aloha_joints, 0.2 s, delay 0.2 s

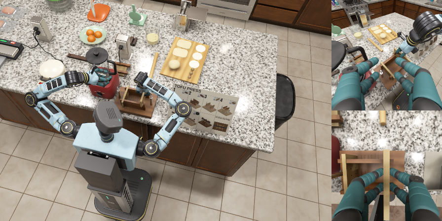R joints 106 31 -89 102 -88 91 -20, 487 -70 159, 25 2 -97, 2 -100 -1, 6, tips 18 -11 130, 19 11 130, -19 11 130, -19 -11 130. L joints 105 68 -53 130 -78 76 -58, 401 129 358, 63 -52 -57, -64 -77 -1, 34, tips 19 25 131, 19 -25 131, -19 -25 131, -19 25 132. Torso joints 684. Base. Camera -426 -376 1576, 49 8 -87, 23 -97 4
[1.835, 1.183, -0.916, 2.276, -1.366, 1.323, -1.010, 0.30, 0.019, 0.025, 0.131, 0.019, -0.025, 0.131, -0.019, -0.025, 0.131, -0.019, 0.025, 0.132, 1.858, 0.541, -1.546, 1.776, -1.530, 1.587, -0.349, 0.05, 0.018, -0.011, 0.130, 0.019, 0.011, 0.130, -0.019, 0.011, 0.130, -0.019, -0.011, 0.130, 0.684, 0.000, 0.000, 0.000]

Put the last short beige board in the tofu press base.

[1.865, 1.191, -0.948, 2.276, -1.357, 1.311, -1.013, 0.30, 0.019, 0.025, 0.131, 0.019, -0.025, 0.131, -0.019, -0.025, 0.131, -0.019, 0.025, 0.131, 1.842, 0.551, -1.592, 1.804, -1.554, 1.537, -0.333, 0.00, 0.018, 0.007, 0.121, 0.019, -0.017, 0.113, -0.019, -0.019, 0.110, -0.019, 0.018, 0.111, 0.684, 0.000, 0.000, 0.000]
